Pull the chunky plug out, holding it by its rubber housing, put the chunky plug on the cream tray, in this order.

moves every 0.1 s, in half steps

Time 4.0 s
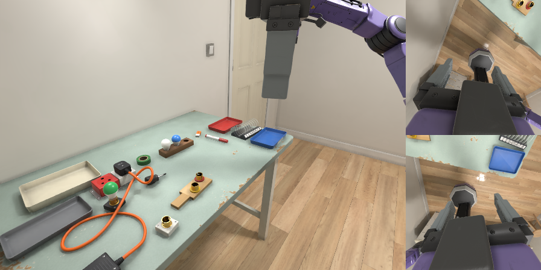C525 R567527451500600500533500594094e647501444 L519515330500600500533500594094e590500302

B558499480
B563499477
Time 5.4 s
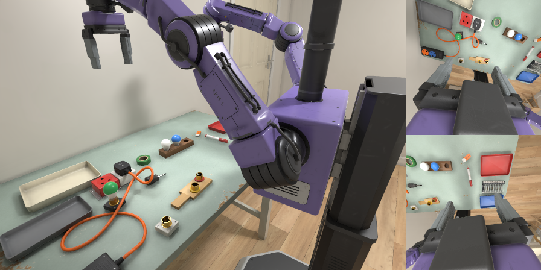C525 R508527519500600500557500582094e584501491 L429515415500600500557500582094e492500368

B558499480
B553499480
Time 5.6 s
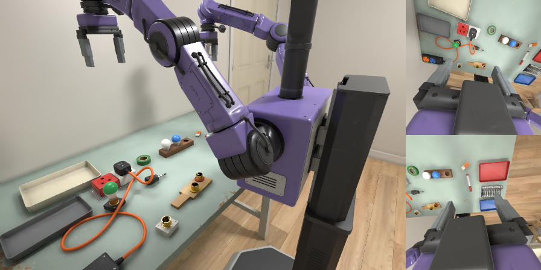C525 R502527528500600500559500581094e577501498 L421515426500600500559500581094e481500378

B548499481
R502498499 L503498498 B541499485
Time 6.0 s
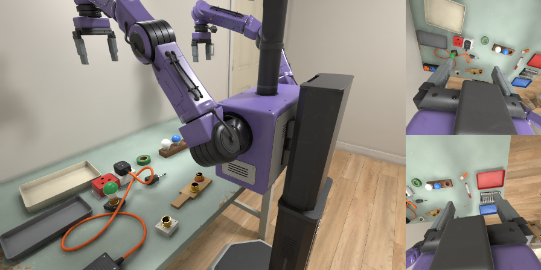C525 R495527541500600500562500578094e568501508 L409516442500600500562500578094e467500392

B520500494
B512500495
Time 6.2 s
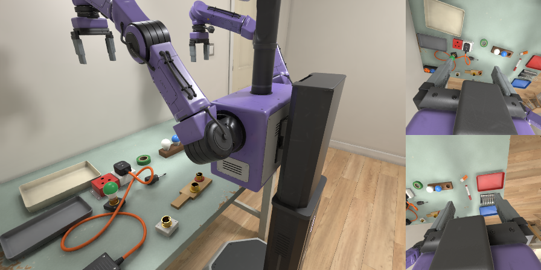C525 R492527543500600500563500578094e565501510 L406516445500600500563500578094e463500396

B506500496
hold
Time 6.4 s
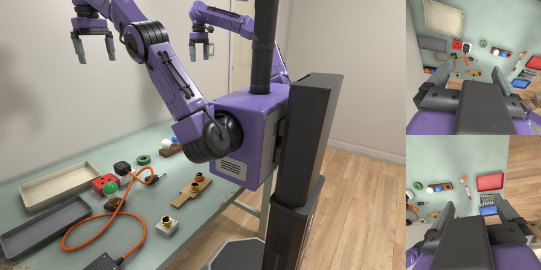C525 R492527544500600500563500578094e564501511 L406515446500600500563500578094e462500397

hold
hold
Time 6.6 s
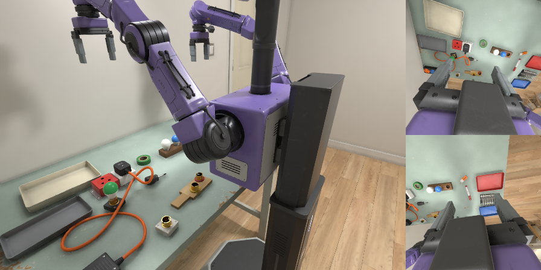C525 R493527544500600500563500578094e564501511 L406515446500600500563500578094e462500397

hold
hold
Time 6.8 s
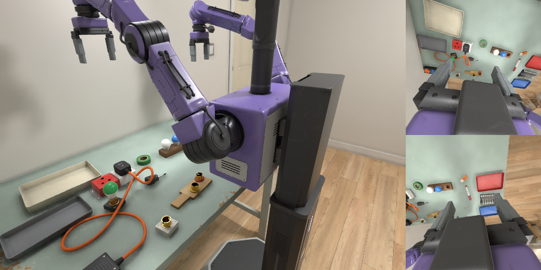C525 R493527544500600500563500577094e564501511 L406515446500600500563500578094e462500397

E508505
E532518
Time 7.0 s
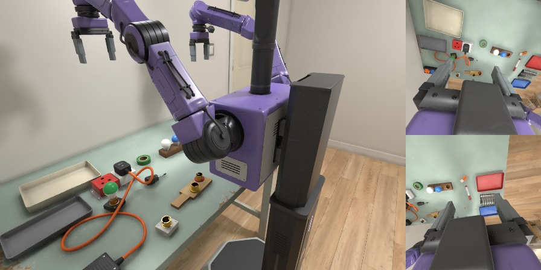C525 R493527544500600500563500577094e564501511 L406515446500600500563500577094e462500397

E565536
E597554
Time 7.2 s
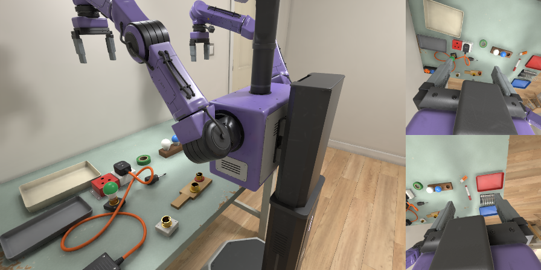C525 R493527544500600500563500577094e564501511 L406515446500600500563500577094e462500397

E616565
E617566
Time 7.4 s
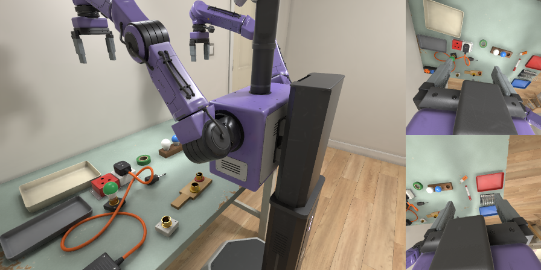C525 R493527544500600500563500577094e564501511 L406515446500600500563500577094e462500397

E598556
E564537
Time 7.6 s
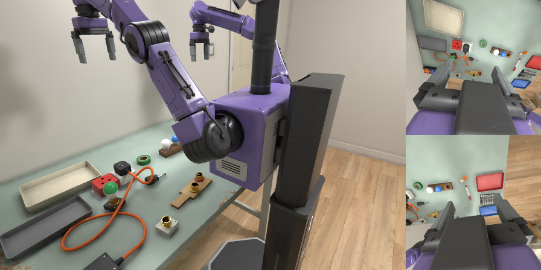C525 R493527544500600500563500577094e564501511 L406515446500600500563500577094e462500397

hold
hold
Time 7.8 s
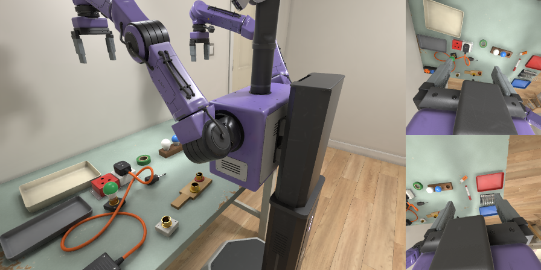C525 R493527544500600500563500577094e564501511 L406515446500600500563500577094e462500397

hold
hold
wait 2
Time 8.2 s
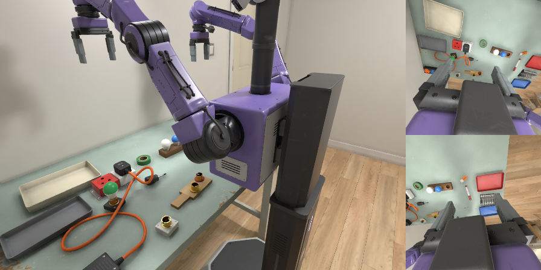C525 R493527544500600500563500577094e564501511 L406515446500600500563500577094e462500397

L504532492500500500482
L508568482
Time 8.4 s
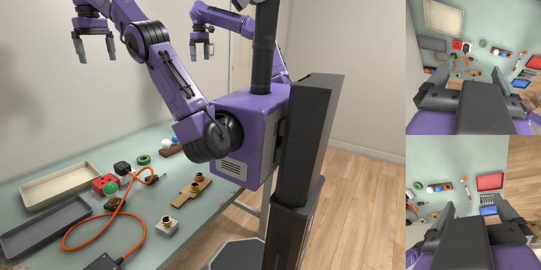C525 R493527544500600500563500577094e564501511 L406516446500600500563500577089e463499397

L513602470500502500500
L513616464
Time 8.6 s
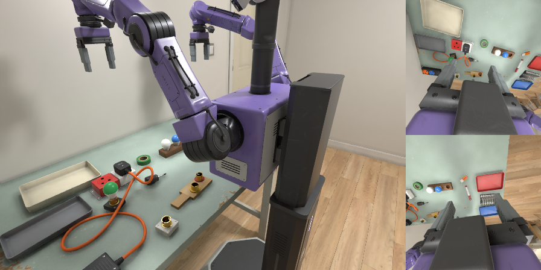C525 R493527544500600500563500577094e564501511 L407522445500600500563500578076e467495391

L515624462
L515628464500502500500
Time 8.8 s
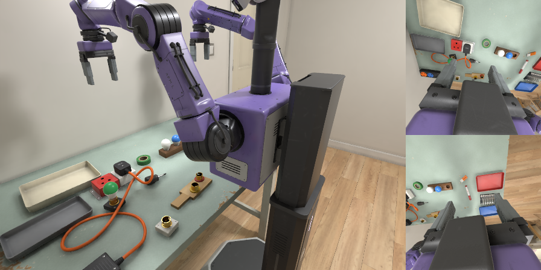C525 R493527544500600500563500577094e564501511 L408535441500600500564500577076e471492387

L515628464500502500500
L515626464500504500500
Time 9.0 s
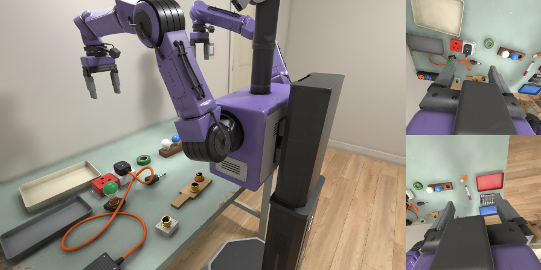C525 R493527544500600500563500577094e564501511 L410546438500600500564500577076e473490383

L517626464
L517626464
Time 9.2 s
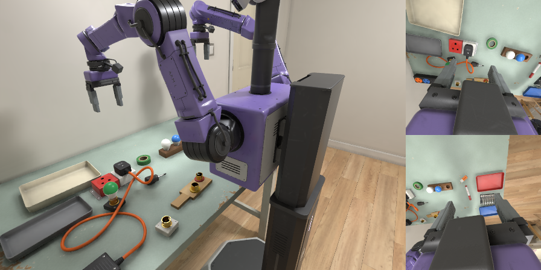C525 R493527544500600500563500577094e564501511 L411557435500600500565500576076e474490381

L517628464500502500500
L515626466
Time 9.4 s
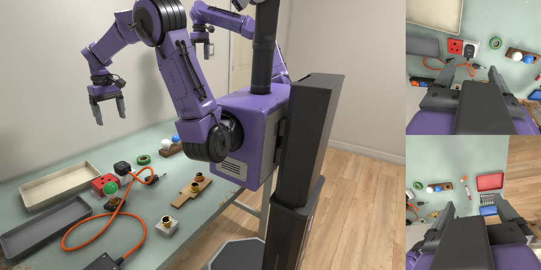C525 R493527544500600500563500577094e564501511 L412565433500600500565500576076e474490380

L515622466
L515614468500502502500
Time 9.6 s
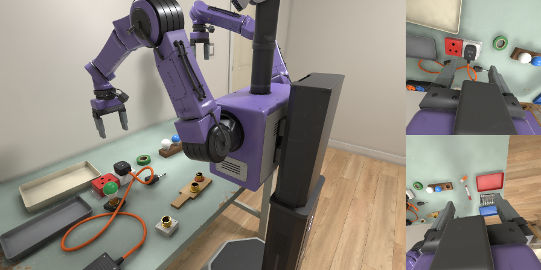C525 R493527544500600500563500577094e564501511 L414579429500600500566500575076e472490380

L512598472
L510578478
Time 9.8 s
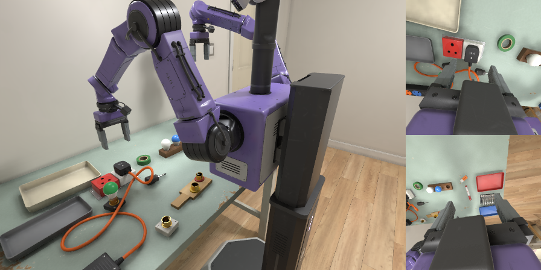C525 R493527544500600500563500577094e564501511 L415588426500600500567500575076e471491380

L506548486
hold
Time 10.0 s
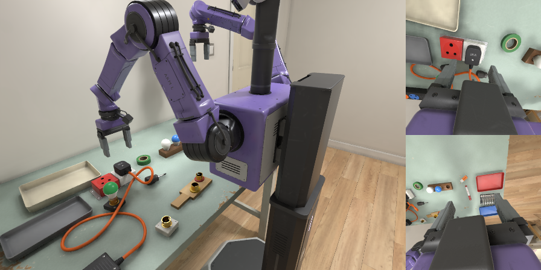C525 R493527544500600500563500577094e564501511 L415593425500600500567500575076e469491381

hold
hold
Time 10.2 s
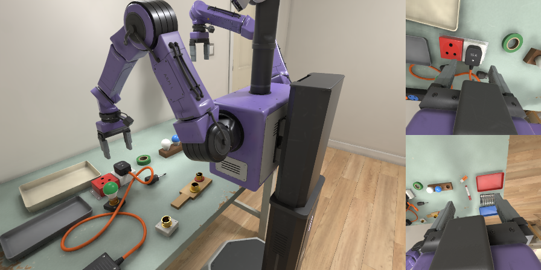C525 R493527544500600500563500577094e564501511 L416595425500600500567501575076e469492381

hold
L500526500
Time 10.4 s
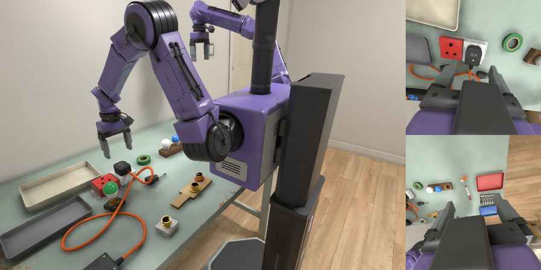C525 R493527544500600500563500577094e564501511 L416594425500600500567501575076e469492381

L498554500502498498500
L500574498
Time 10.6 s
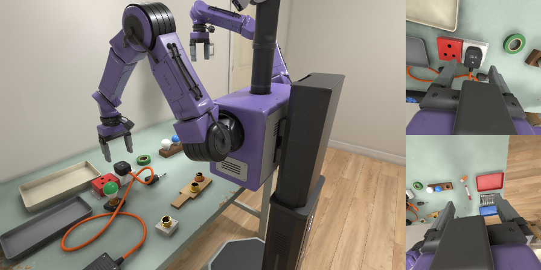C525 R493527544500600500563500577094e564501511 L416598425500600500567500575076e467492382

L498576498
L500566498
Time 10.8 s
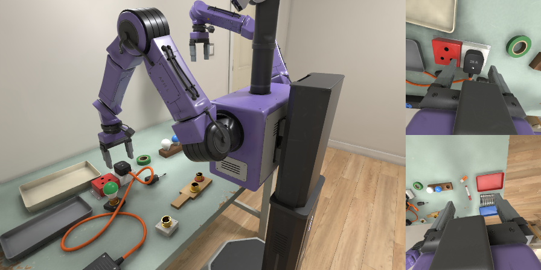C525 R493527544500600500563500577094e564501511 L415606424501600500566499575076e464494384

L502556500
L502544500
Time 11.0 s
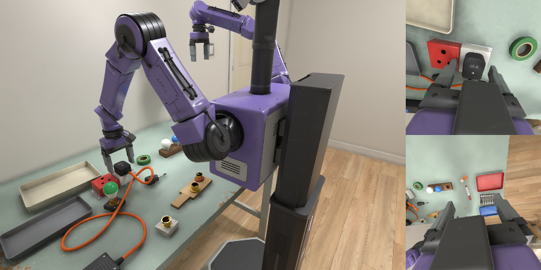C525 R493527544500600500563500577094e564501511 L415611424501600500566499575076e461496386

L502534500
L500520500
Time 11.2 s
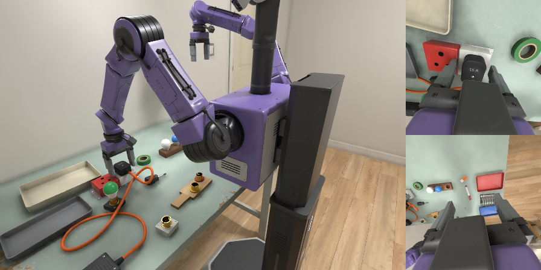C525 R493527544500600500563500577094e564501511 L415613424501600500566499575076e460498387

L500510500
hold
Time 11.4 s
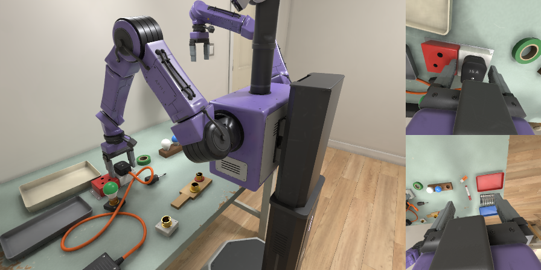C525 R493527544500600500563500577094e564501511 L415615424500600501566499575076e459498388

hold
hold
L500500500500500500460
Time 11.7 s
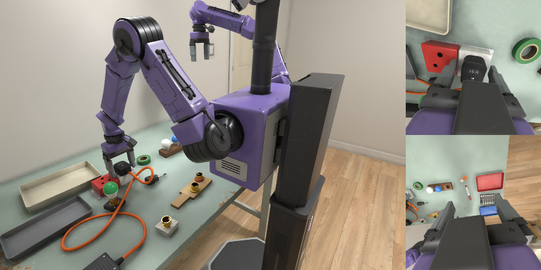C525 R493527544500600500563500577094e564501511 L415615424500600501566499575076e459498388

L500500500500500500460
L500500500500500500460
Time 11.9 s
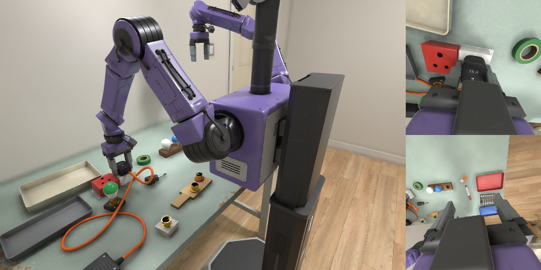C525 R493527544500600500563500577094e564501511 L415615425500600501566499575052e459498388

L500500500500500500490
L500496500500500500490
L500492500500500500490
L500484500
